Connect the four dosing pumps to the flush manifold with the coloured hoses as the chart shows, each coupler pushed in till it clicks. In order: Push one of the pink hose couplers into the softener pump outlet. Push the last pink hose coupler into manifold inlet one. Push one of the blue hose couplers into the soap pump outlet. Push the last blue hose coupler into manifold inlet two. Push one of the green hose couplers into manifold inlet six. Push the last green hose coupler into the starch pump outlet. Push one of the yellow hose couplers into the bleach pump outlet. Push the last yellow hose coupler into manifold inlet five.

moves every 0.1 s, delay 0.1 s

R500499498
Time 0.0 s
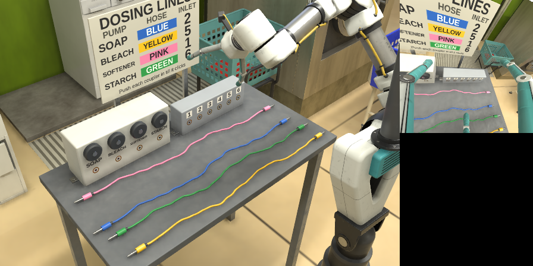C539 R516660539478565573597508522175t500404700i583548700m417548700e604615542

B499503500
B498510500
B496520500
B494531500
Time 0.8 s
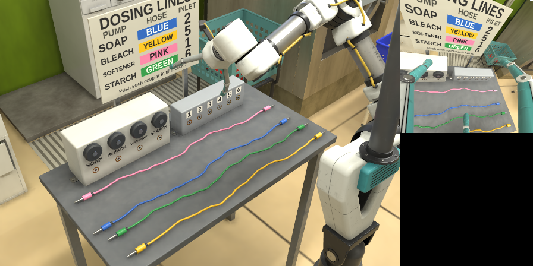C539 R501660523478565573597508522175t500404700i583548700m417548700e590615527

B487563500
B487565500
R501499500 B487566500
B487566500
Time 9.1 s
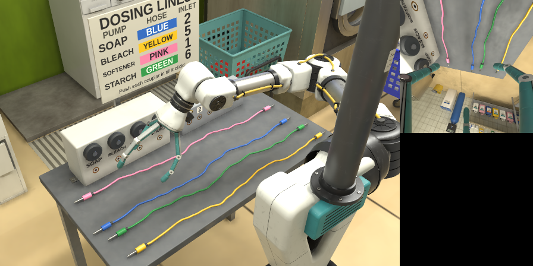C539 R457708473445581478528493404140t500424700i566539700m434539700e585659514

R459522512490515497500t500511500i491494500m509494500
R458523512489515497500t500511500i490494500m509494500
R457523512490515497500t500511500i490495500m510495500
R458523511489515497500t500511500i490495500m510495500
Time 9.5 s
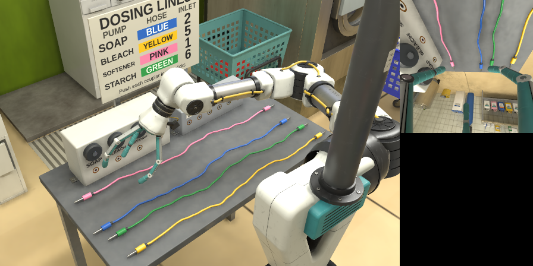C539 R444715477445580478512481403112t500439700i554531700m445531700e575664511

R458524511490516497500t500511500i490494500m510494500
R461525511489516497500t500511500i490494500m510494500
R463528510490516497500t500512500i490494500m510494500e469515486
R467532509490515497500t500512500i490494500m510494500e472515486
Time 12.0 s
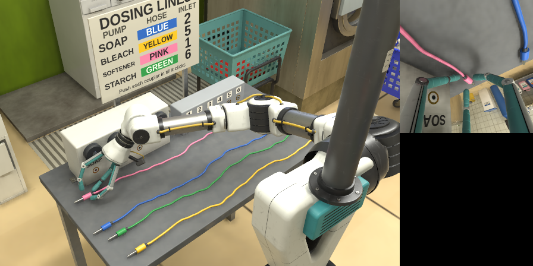C539 R414749484443579476471453416035t500476700i521512700m479512700e546682495

R500514499t500511497i484491495m516491495
R500515498t500520493i472484488m528484488
R501513496t500526489i465479482m535480482
R502510494t500523490m532482484
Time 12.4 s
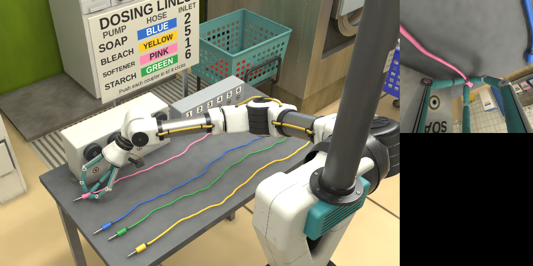C539 R413751485443578476471454416011t500490697i510509698m489505697e546683494

R504506491i469476483m529490487
R508502487t500515495i481474487m523496491e509501504
R514502481t500513496i490475491m521499493e514502507
R518501478t500511498i492480494m519500495
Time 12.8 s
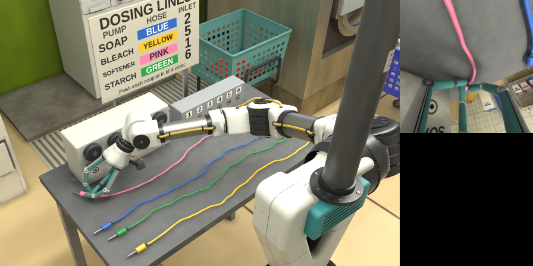C539 R414753484443579476471454416009t500496694i492515693m493491693e547684494

R519501477t500503500i500484498m512504498
R518500478t500490503i515493503m497512503
R513497484t500480504i530504508m487517504
R507493490t500478505i527510507m487518505
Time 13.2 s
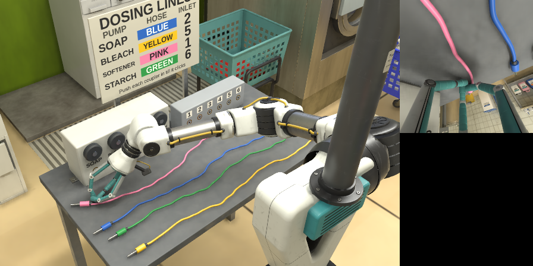C539 R419753477443579476471454416002t500497695i493505693m492494695e552685497

R505491495t500479505i518504504m490511503
R505489498t500482504
R507484500t500484503
R510478501501499500500t500488502i501500500
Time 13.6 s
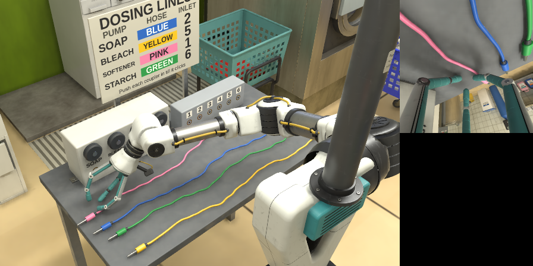C539 R421749475443579476471454416033t500478699i520512700m479512700e554684498

R510476502503495501500
R509478501506490503500t500505499
R505486500510484505500t500508499
R502492500513479506500
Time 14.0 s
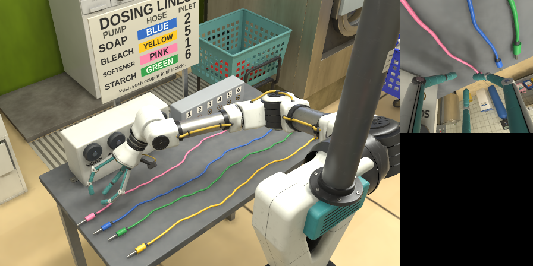C539 R424743476443579476475456414041t500468701i521512700m479512700e557681501

R500496499515475507500t500504500
R500498499516473507500
R500498499516473508500
R499498500517473508500e496487503
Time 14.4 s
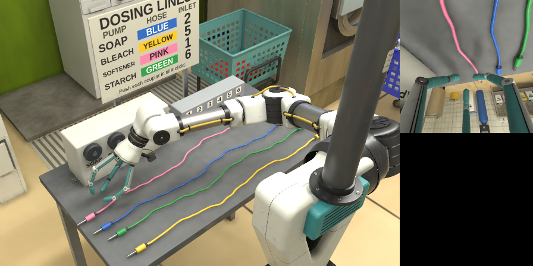C539 R425741476444578474501469405036t500476700i521512700m479512700e557678502

R499498500517473508500
R499498499517472507500
R499498499517472507500
R499498500516473507500
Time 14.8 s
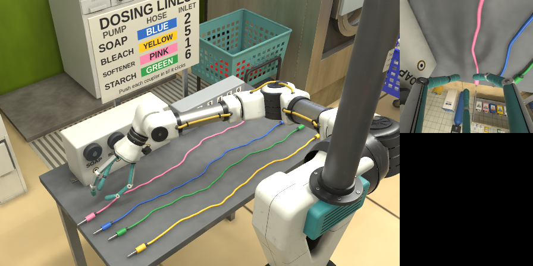C539 R425741476445579471532488406036t500476700i521512700m479512700e556675503

R500499499514477507500
R500499499511482505500
R500499499507489503500
hold
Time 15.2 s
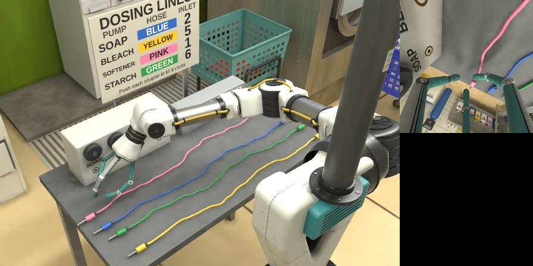C539 R425741476447579469556505417036t500476700i521512700m479512700e555673503

hold
hold
hold
R497501492500497500500
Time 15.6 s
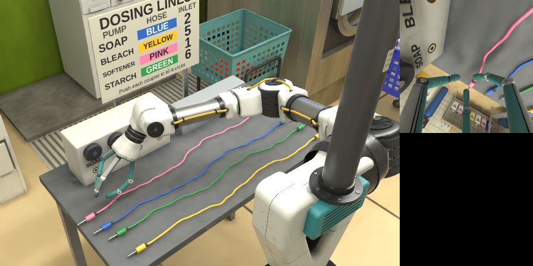C539 R425741476448580469560509420036t500476700i521512700m479512700e554673503

R495504485500494500500
R491508474500490500500
R488512467500488500500
R488515468500489500500
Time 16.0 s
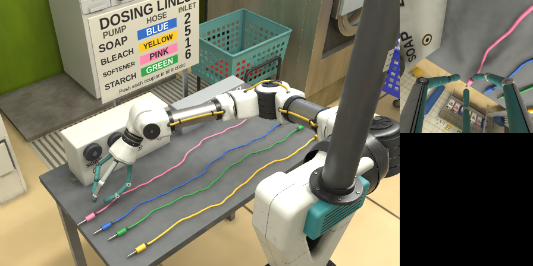C539 R423743471450579466565508425036t500476700i521512700m479512700e552673501

R490516474
R493515484500496500500
R496512491t500504500i497499500m503499500
R498511495t500506500i495497500m505498500
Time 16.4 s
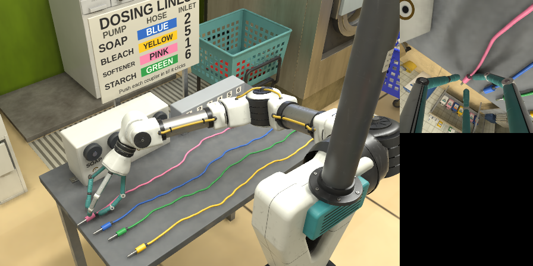C539 R420748464453579461571508430036t500476700i521512700m479512700e546676497

R499512497t500506500m505497500
R500513498t500506500i495497500m504497500
R500514499t500506500i497498501m504497500
R500512498t500506500i499498502m504497500
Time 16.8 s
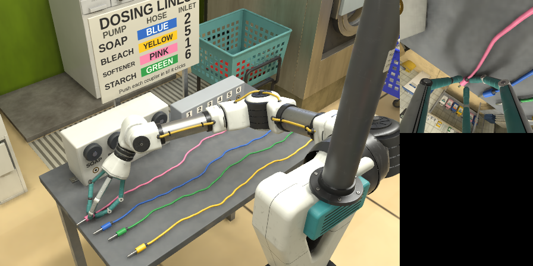C539 R420751463453579461572508431018t500484700i509508698m485509700e545678496

Rt500501499i507501502m505498500
Rm505498500
Rt500514495i496493499m513493495
Rt500526491i484486493m524485488
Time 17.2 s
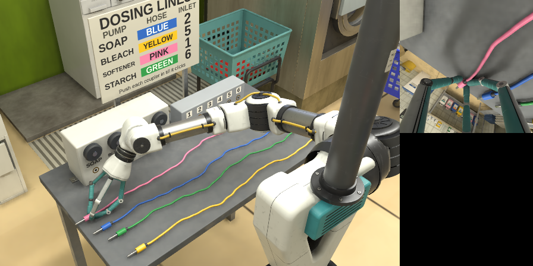C539 R420752463453579461572509431012t500483700i503506695m489507700e545679495

R499504497t500535485i473480485m534478480
R500497497t500533486i473479484m533479481e500495502
R500488497
R500476497
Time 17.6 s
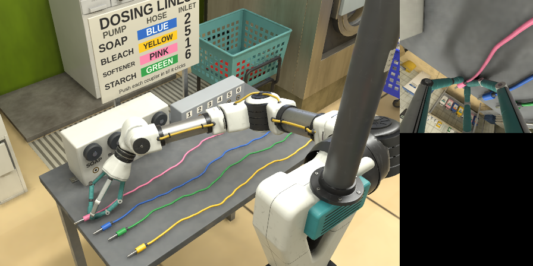C539 R420752463453579461572509431008t500487699i501507696m492507698e545679495

R500468498t500525491i482483490m524483487
R501473499t500523491i484484491m522484488
hold
hold
